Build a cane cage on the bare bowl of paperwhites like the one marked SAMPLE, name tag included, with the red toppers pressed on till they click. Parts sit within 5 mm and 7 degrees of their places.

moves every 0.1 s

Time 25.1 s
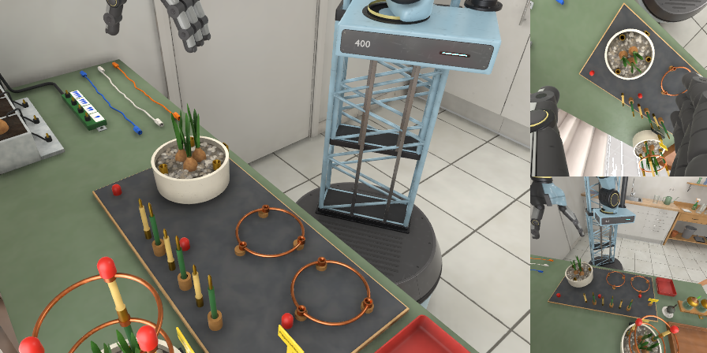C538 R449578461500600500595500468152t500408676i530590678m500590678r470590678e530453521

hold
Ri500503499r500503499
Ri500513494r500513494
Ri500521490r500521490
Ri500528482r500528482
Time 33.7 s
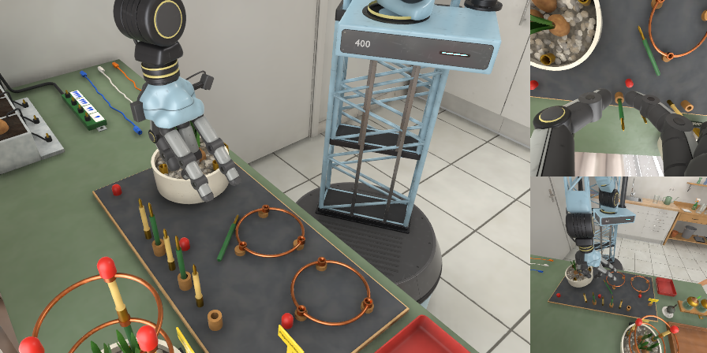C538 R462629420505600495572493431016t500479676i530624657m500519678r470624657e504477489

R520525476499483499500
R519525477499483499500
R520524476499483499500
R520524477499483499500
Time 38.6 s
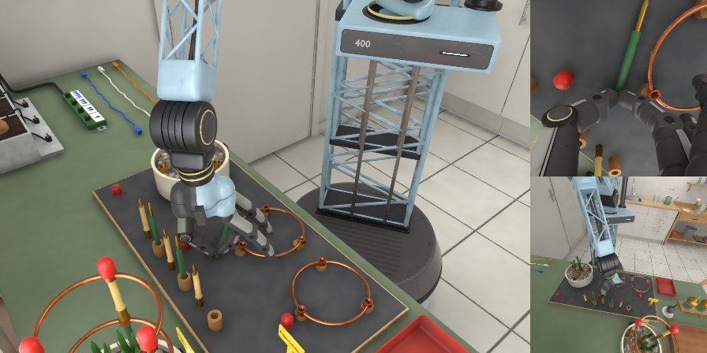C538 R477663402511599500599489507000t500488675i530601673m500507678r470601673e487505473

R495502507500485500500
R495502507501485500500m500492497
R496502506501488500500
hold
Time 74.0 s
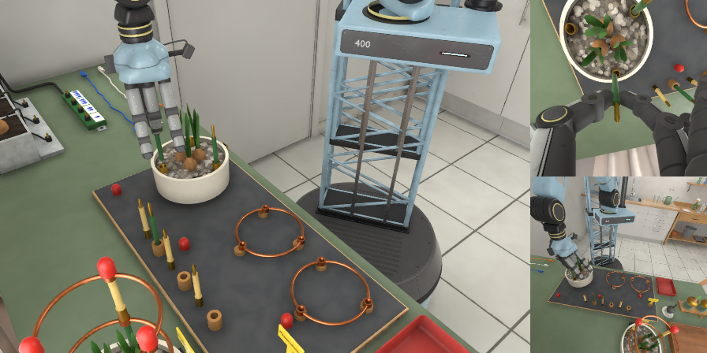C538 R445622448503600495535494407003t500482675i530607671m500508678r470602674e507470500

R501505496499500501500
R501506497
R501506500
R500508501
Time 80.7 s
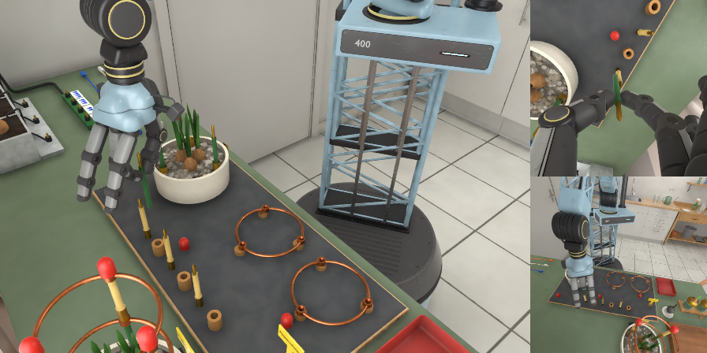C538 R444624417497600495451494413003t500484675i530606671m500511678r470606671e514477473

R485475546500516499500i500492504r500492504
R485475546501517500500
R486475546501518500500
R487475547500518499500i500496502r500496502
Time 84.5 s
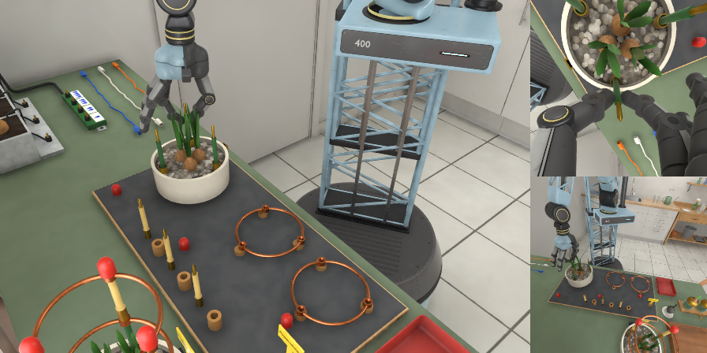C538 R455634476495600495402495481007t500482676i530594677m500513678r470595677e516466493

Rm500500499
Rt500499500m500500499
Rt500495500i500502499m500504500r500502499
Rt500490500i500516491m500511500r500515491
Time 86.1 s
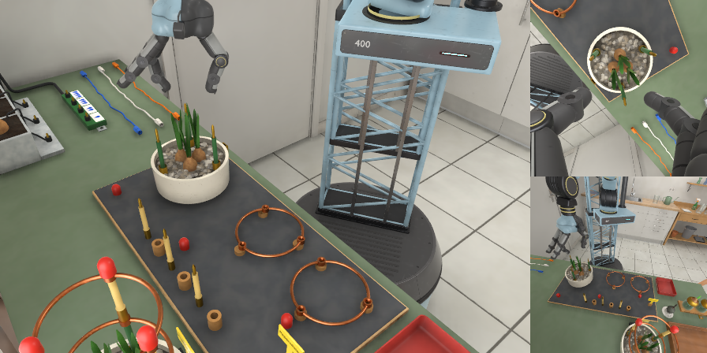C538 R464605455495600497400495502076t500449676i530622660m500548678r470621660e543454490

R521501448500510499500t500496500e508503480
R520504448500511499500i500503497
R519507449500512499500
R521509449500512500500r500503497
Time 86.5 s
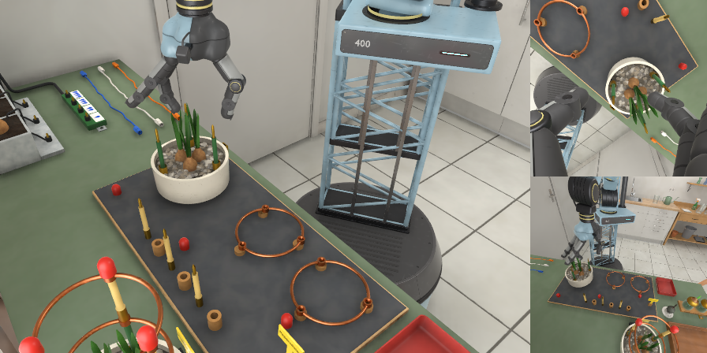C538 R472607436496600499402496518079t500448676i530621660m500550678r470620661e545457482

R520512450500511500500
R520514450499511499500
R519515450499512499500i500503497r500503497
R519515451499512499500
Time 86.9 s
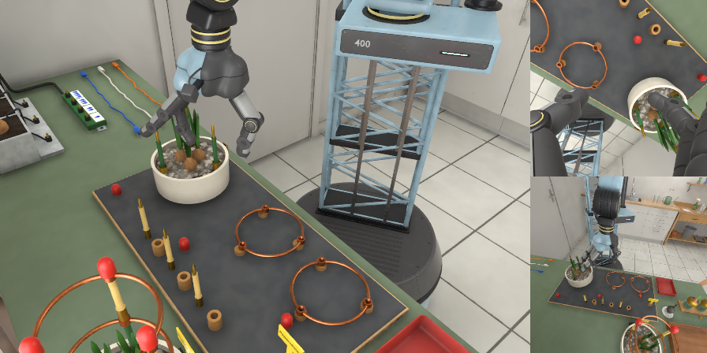C538 R481613415497600500406497534079t500448676i530621661m500550678r470618662e548462468

R520516451500512500500r500503497
R520516452500512500500i500503497r500503497
R520516451499512500500r500503497
R519515451499512499500
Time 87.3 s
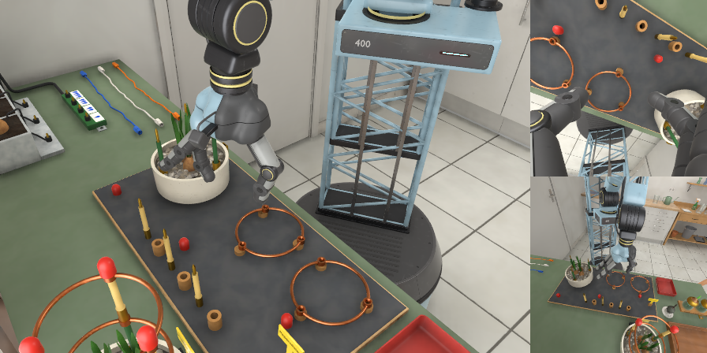C538 R489620394497600501414497551079t500448676i530619662m500550678r470616665e552471454

R519515451499512499500i500503497r500505496
R520516451499511500500r500506495
R520516451499511500500i500503497
R519516452499511499500i500503497r500505496
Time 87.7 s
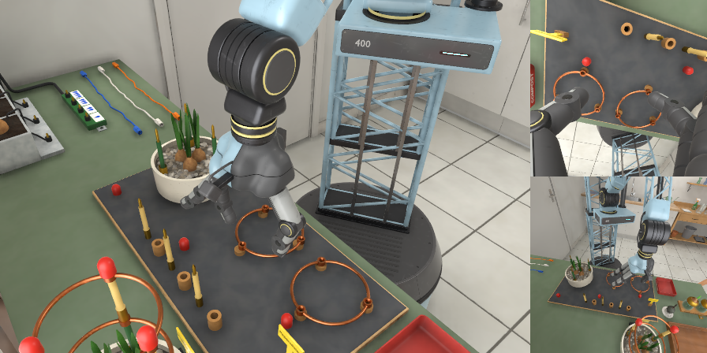C538 R498626374498600501424498565079t500448676i530617664m500550678r470619662e558481440

R518515453499510499500r500505496
R518515455499509500500r500505496
R517513459499508500500r500503497
R515512463499506500500i500506495
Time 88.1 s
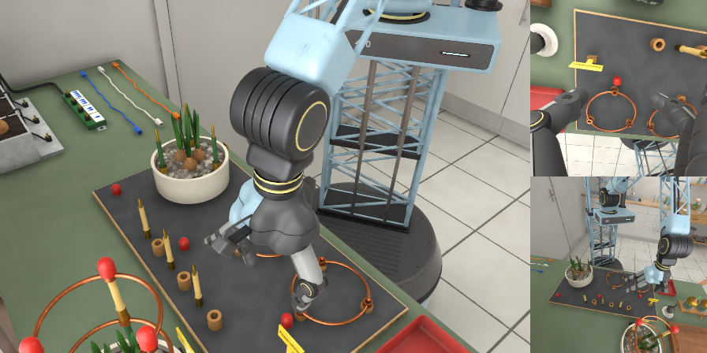C538 R506632355499600501433499575079t500448676i530615665m500550678r470623658e562493429

R512511467499505500500r500502498
R511512472499505500500
R509515479499504500500i500505496
R506516485499503500500i500505496
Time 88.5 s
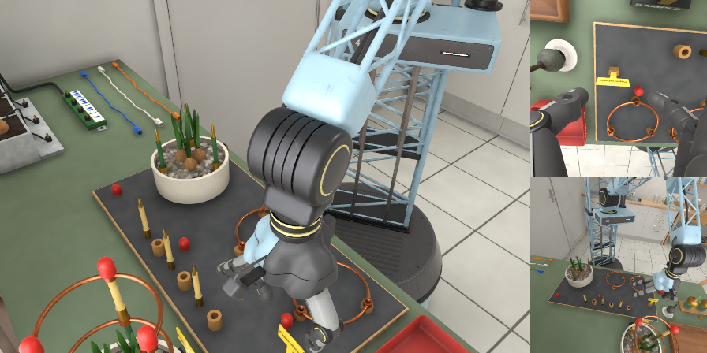C538 R510638345499600501438499579079t500448676i530619662m500550678r470625657e565502422

R503515492499502500500i500505496
R501513497499502500500i500504496
R500507500i500503497
hold
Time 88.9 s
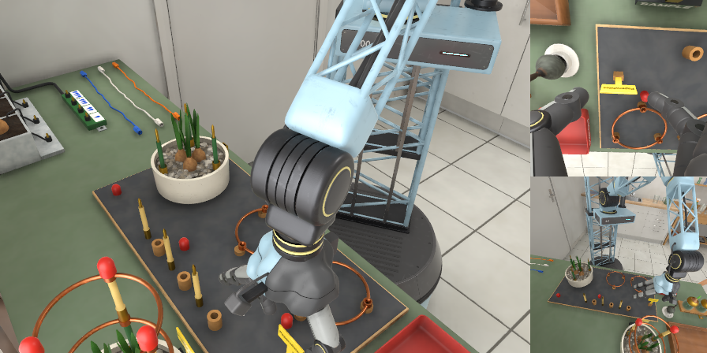C538 R511643343500600500440499580079t500448676i530624658m500550678r470625657e565506420

hold
hold
R500507501500499499500t500502500m500498500
R500513502500499498500t500506500m500494500
R500516502t500509500m500491500
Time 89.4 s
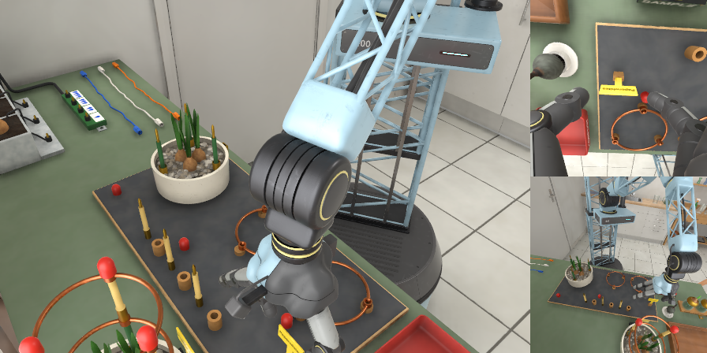C538 R511645343501600500440500580076t500449676i530624657m500549678r470625657e563507419

R500514501t500512500m500489500
R501510501t500507500m500494500
R500505500t500511498i500497502m500483497r500497502
R499502500t500501500i500501500m500499500r500501500
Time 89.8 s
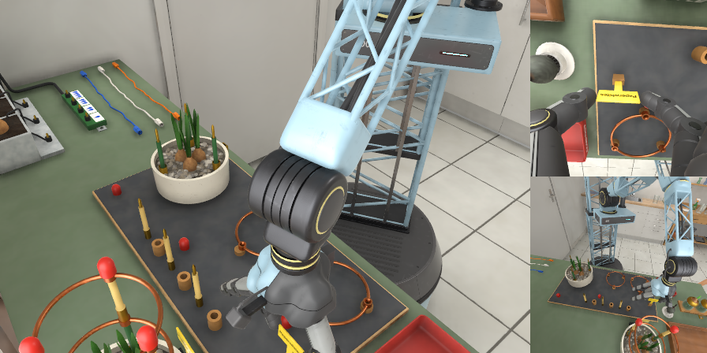C538 R511650344501600500440501580055t500459676i530624657m500538678r470624657e562510418

Rt500503500m500498500
Rt500514497i500499501m500481495r500499501
Rt500529491i500494505m500458484r500494505
Rt500539485i500493506m500445472r500493506
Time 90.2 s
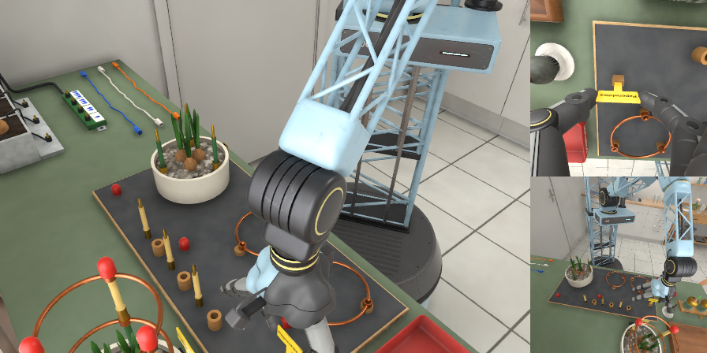C538 R511650344501600500440501580045t500463675i530622659m500532677r470622659e562510418

Rt500532488i500492506m500455479r500492506
Rt500515495i500492506m500490498r500492506
Rt500489506i500507494m500528515r500507494
Rt500485506i500509493m500531514r500509493
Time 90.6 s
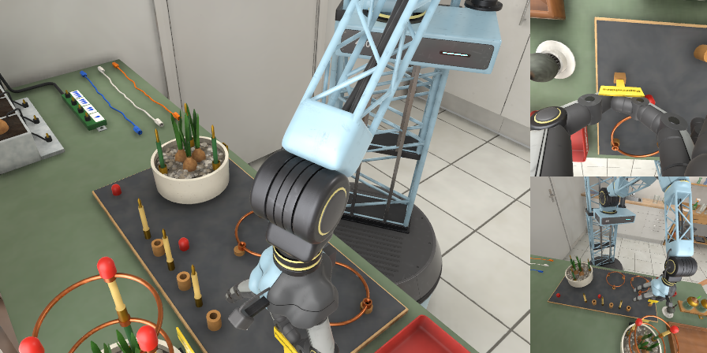C538 R512650344501600500439501579000t500481671i530615664m500502667r470615664e563510418

R497500500t500481505m500532511
Rt500479504m500523503
Rt500482502m500517501
Rt500487500m500510501
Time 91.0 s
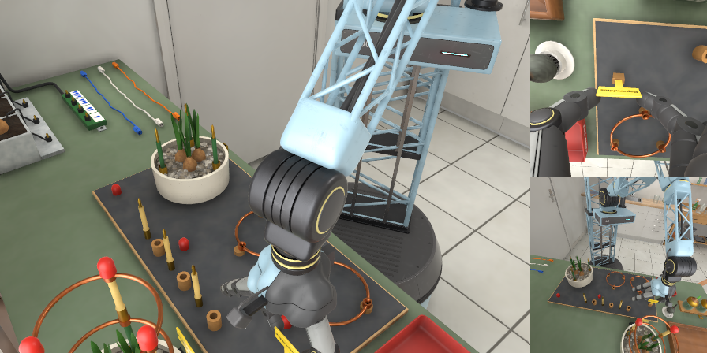C538 R511650344501600500439501579052t500461677i530624657m500537678r470624657e562510418

R499498500t500498499m500501500
R500492501t500505499m500496500
R500485500t500507500m500495500
R500480500
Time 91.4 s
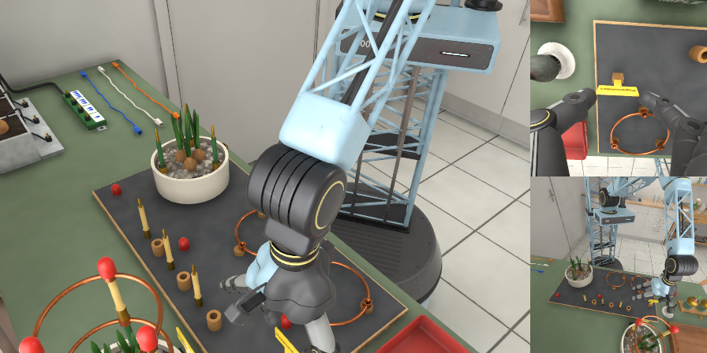C538 R511647344501600500440501580054t500460676i530624657m500537678r470624657e563508419

R500486500m500498500
hold
hold
R499500499t500498500m500501500
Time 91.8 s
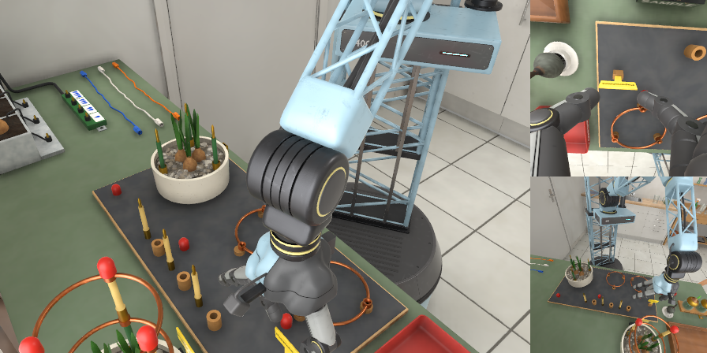C538 R511643344501600500440501580049t500463676i530624657m500536678r470624657e563506420

R498499499t500495500m500505500
R497500499t500491500m500508500
R498500498500501500500t500491500m500509500
R498500498
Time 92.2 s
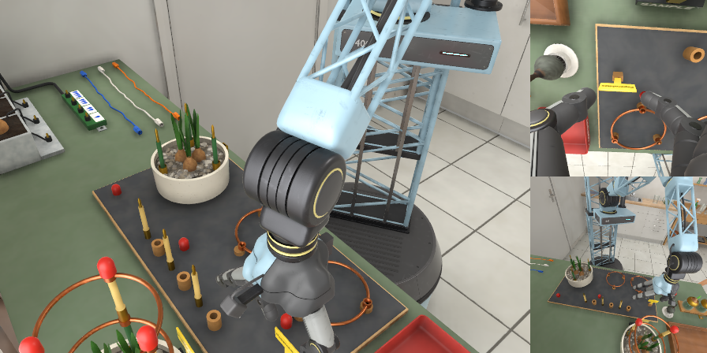C538 R510643343501600500440501580062t500456676i530624657m500542678r470624657e563507420

R498501498
R498506499
R499510500
R500513501
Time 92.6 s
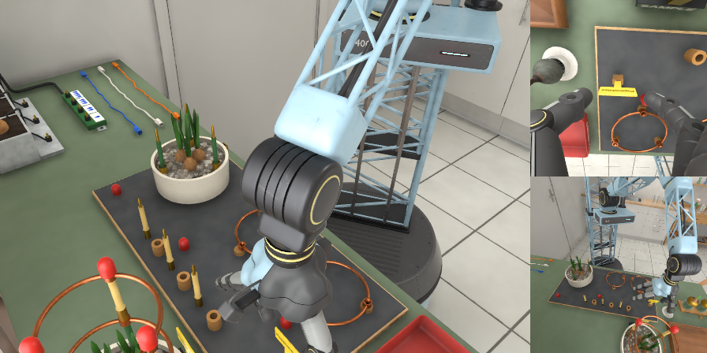C538 R509646342501600500440500580069t500453676i530624657m500545678r470624657e562509419

R500512500
R500509500
R501506500
hold
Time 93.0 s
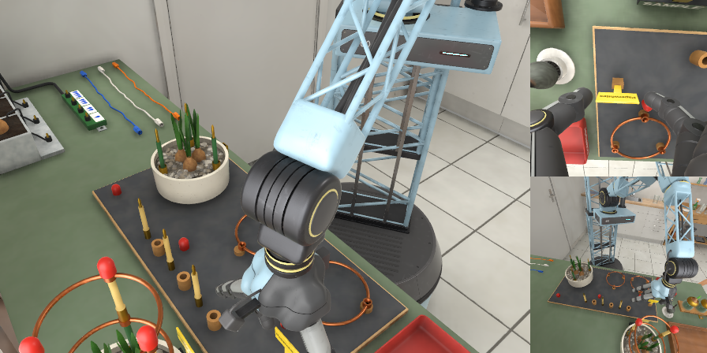C538 R509650342501600500440501580069t500453676i530624657m500545678r470624657e562511418

hold
hold
R499499500t500504500m500496500
R499498500499500500500t500505500m500493500
Rt500505500m500495500
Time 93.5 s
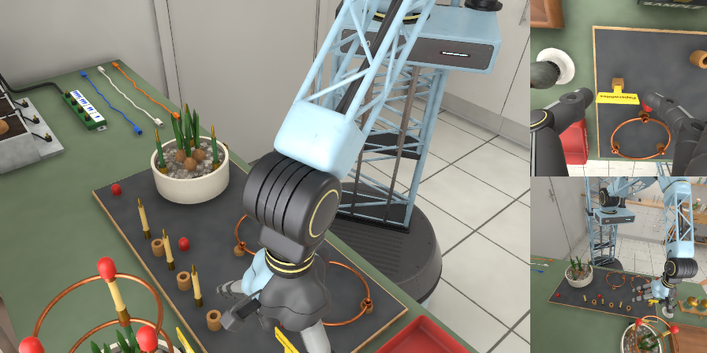C538 R509649342501600500440501580064t500455676i530624657m500543678r470624657e561511418

Rt500505500m500495500
Rt500505500m500495500
Rt500505500
Rt500504499m500495499
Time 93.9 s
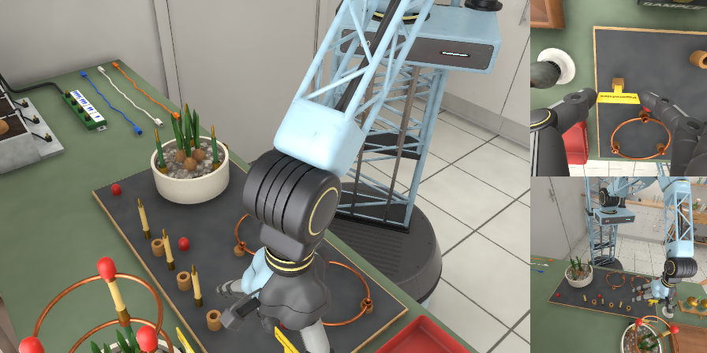C538 R509649342501600499440501580054t500460676i530624657m500537678r470624657e561510418

Rt500511498i500495504m500483496r500495504
Rt500518495i500493506m500471491r500493506
Rt500521494i500493506m500467489r500493506
R500499500t500521494i500492506m500470490r500492506
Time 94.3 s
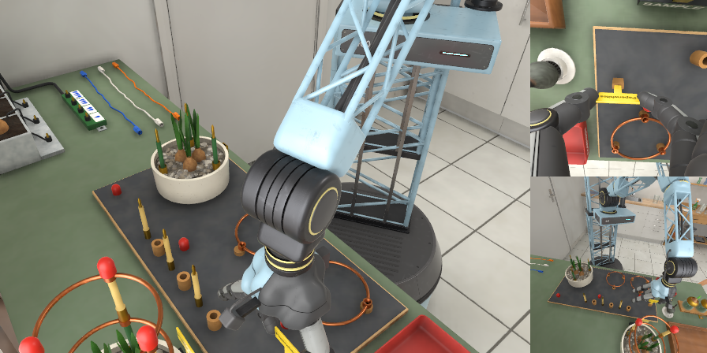C538 R509649342501600499440501580049t500462675i530619662m500535678r470619662e561510418

R500496500t500519496i500492506m500473492r500492506
R500492500t500517496i500492506m500475493r500492506
R500487500t500516497i500492505m500477494r500492505
R500483500t500515497i500492505m500478494r500492505
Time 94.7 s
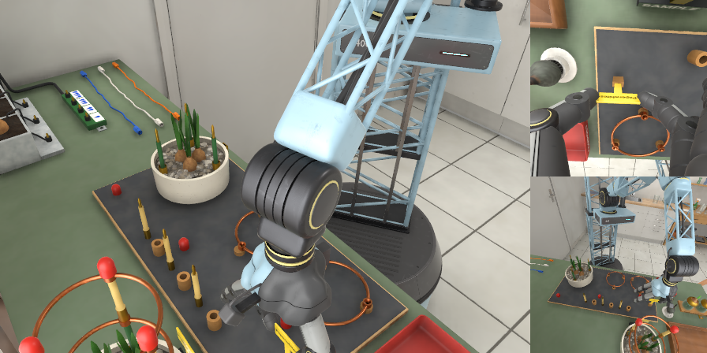C538 R509646342501600499440501580049t500462675i530610669m500535678r470610669e562509419

R500481500t500514497i500493504m500479494r500492505
R500483500t500513497i500492504m500480495r500492504
R500491500m500481495
R500497500i500494503r500496502
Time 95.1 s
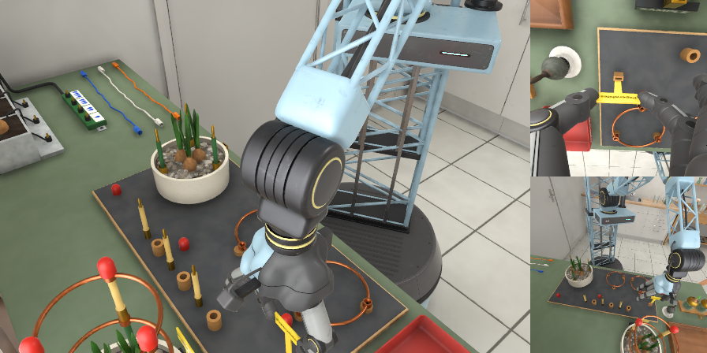C538 R509640342501600499440501580050t500462676i530600674m500535678r470600674e563505421

Rt500512497i500494503r500495502
hold
R500498501
R500493501
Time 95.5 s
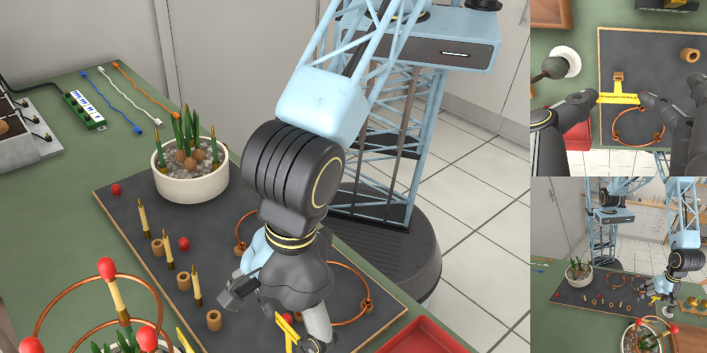C538 R509640342501600499440501580050t500462676i530595676m500535678r470595676e563505421

R500487504
R500485513
R500486524
R500488535500500501500
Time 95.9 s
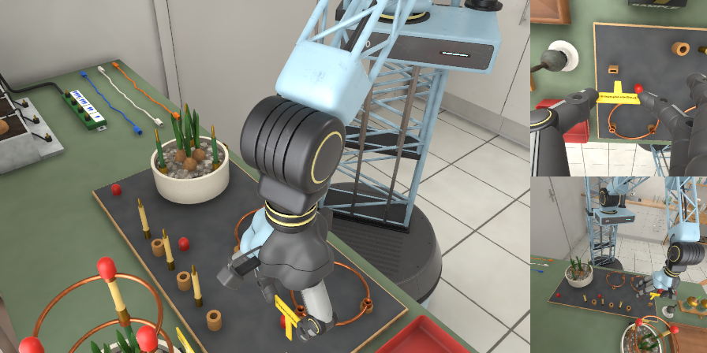C538 R509634348501600499440501580050t500462676i530595677m500535678r470595676e564498425

R500492544
R500494550
R500494554
R500494556
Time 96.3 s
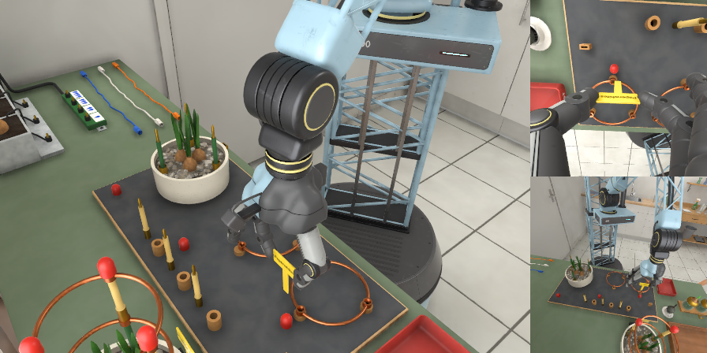C538 R509631368500600498440501580050t500462676i530595677m500535678r470595676e565485435

R501494557
R500494556501500501500
R500494556
R501494556
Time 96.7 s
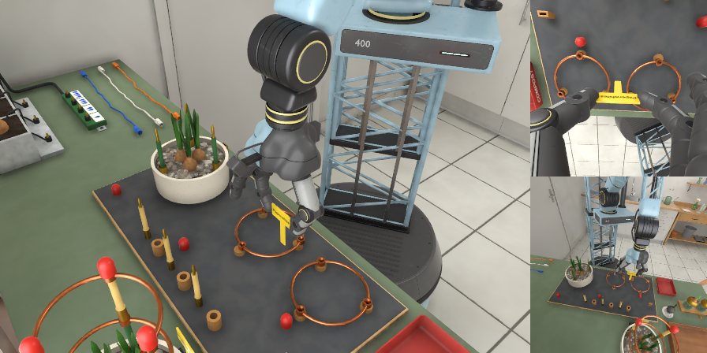C538 R509629392499600498440501580050t500462676i530595677m500535678r470595676e564473447

R501495556
R500495556
R500494556501500501500
R499494556
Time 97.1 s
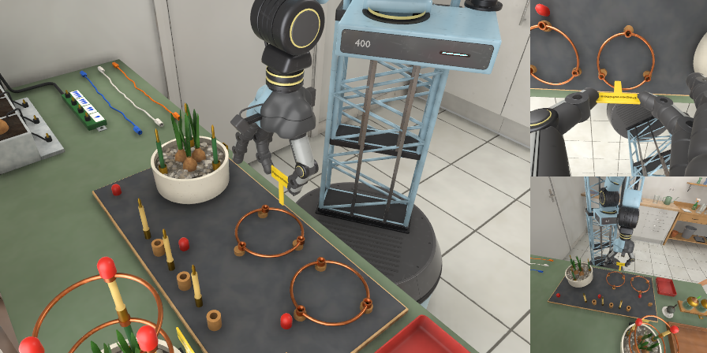C538 R509627416498600498440500580050t500462676i530595677m500535678r470595676e563464460

R497494556
R493495555
R489496555
R483496553501500501500
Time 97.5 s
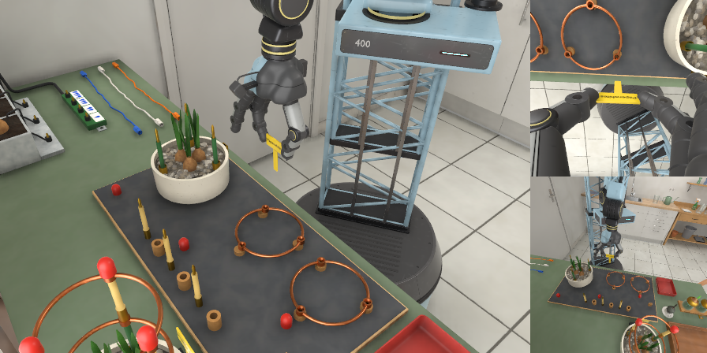C538 R506625439498600498440500580050t500462676i530595677m500535678r470595676e559457472

R477497550
R470498544
R465499539
R464500533
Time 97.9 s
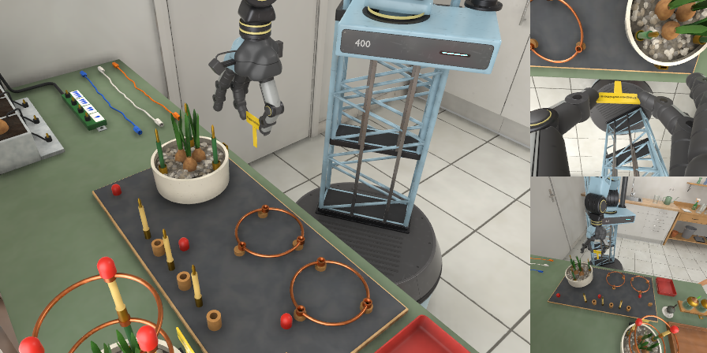C538 R493624458497600498440499580050t500462676i530595677m500535678r470595676e551455481

R466500530
R469501526500500501500
R473503522
R479508517
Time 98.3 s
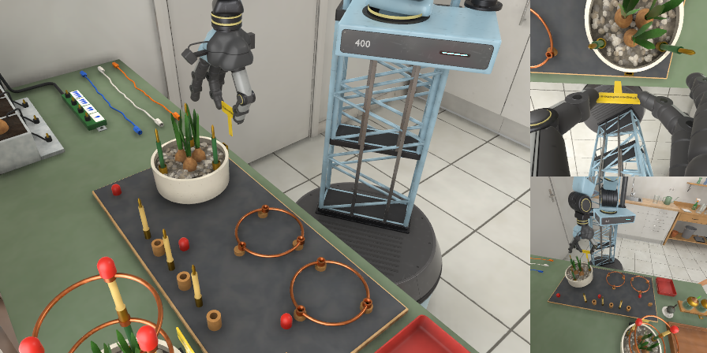C538 R480624469497600498440499580050t500462676i530595677m500535678r470595676e542457484

R485512513
R492515507
R497514502
R500509500
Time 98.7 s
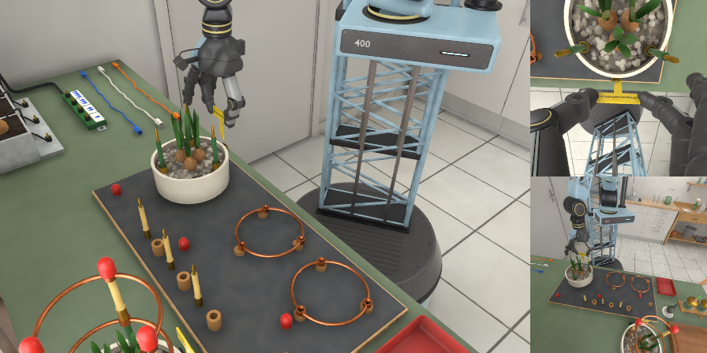C538 R476630473497600498440499580050t500462676i530595677m500535678r470595676e534460482

hold
hold
hold
R502501498
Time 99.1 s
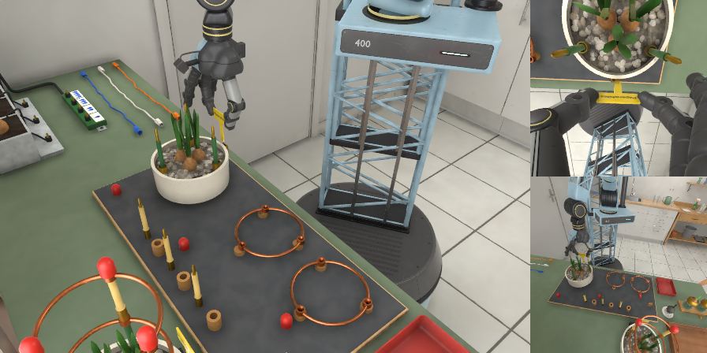C538 R476631473496600498440499580050t500462676i530595677m500535678r470595676e534461482

R504502498500501501500
R503503498
R502504499
R500504500
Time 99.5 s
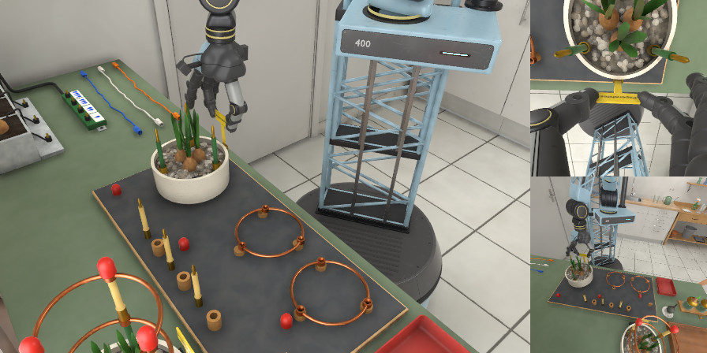C538 R477632472495600498441498580050t500462676i530595677m500535678r470595676e534461481

R500503501
R500503501
R500504500
R500504500
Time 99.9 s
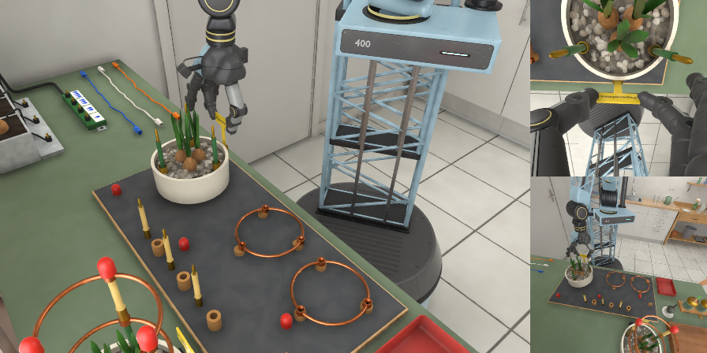C538 R477633472495600498441498580050t500462676i530595677m500535678r470595676e532462481

R500503500
hold
hold
hold
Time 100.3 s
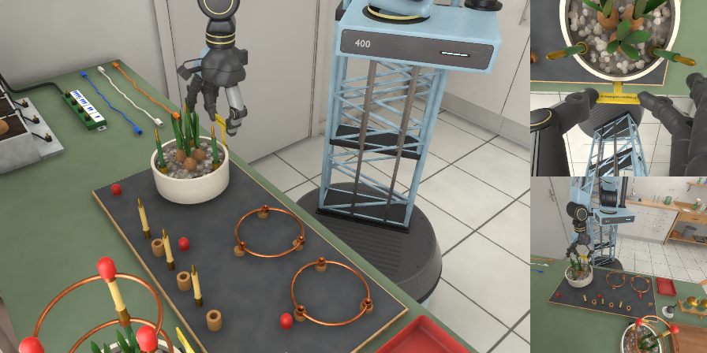C538 R477634472495600499441498580050t500462676i530595677m500535678r470595676e532462481

R501505500
R501510500500499500500
R500513500
R500513501
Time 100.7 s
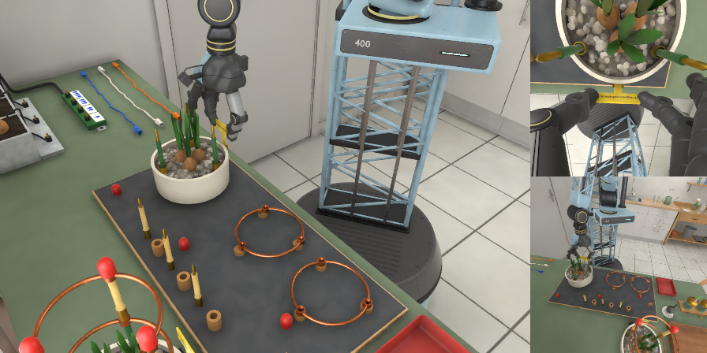C538 R477638472495600499440498580050t500462676i530595677m500535678r470595676e529464480

R500510500499500500500
R500506500
R500502500
hold
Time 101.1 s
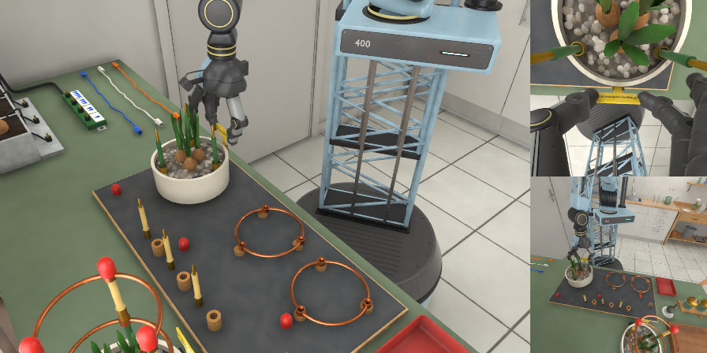C538 R477641472495600498440499580050t500462676i530595677m500535678r470595676e525466480

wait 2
Rt500507499m500490498
Rt500501500m500499500
Rt500499500m500501500
Rt500499500
Rt500499500
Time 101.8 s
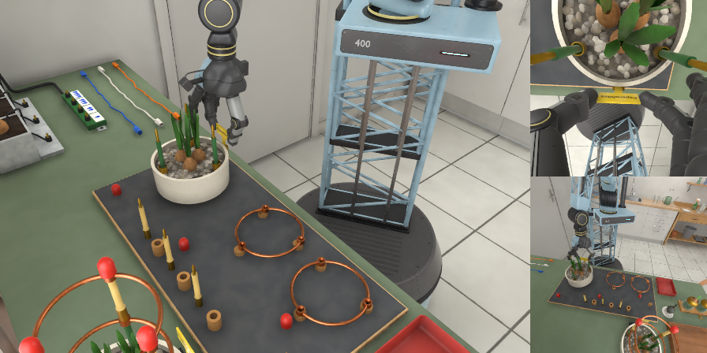C538 R477641472495600498440499580054t500460676i530595677m500538678r470595676e525466480

R500498500t500498500m500501500
R500493500t500495500i500502499m500505500r500502499
R500486500t500490500i500516491m500510500r500515492
R500480500t500488500i500519489m500511500r500517491
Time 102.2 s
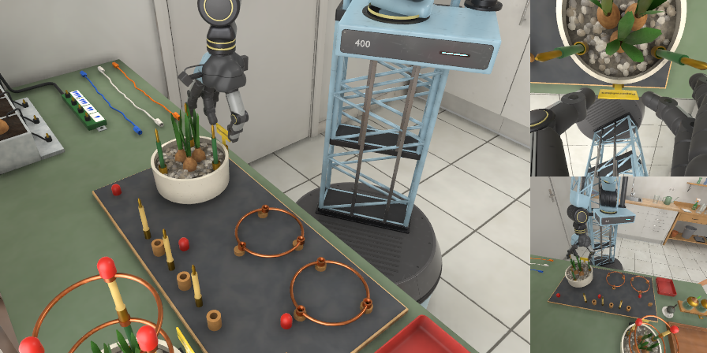C538 R477637472495600498440499580065t500455676i530602673m500543678r470602673e528464481

R500478500i500519488m500509500r500517490
R501486500i500515489r500516489
R500495500i500512491r500513490
Rt500499500i500509493r500510492
